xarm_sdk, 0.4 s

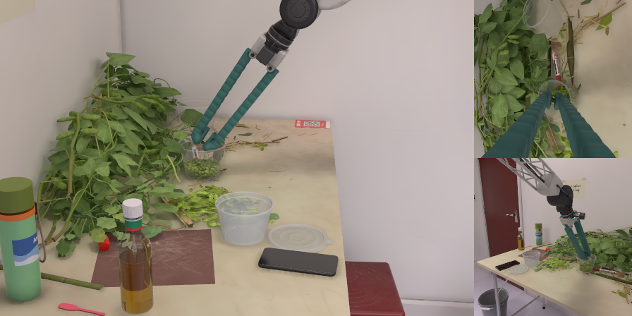R 1037 -138 102, 56 -8 -83, -82 12 -56, 7. Camera 802 1517 674, 9 -93 -35, -100 -10 1
arm.set_servo_cartesian([1036.8, -137.8, 101.7, -145.8, 0.1, -97.9])
arm.set_gripper_position(31)

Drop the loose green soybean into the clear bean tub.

arm.set_servo_cartesian([1036.3, -137.4, 102.2, -145.9, 0.1, -97.9])
arm.set_gripper_position(90)
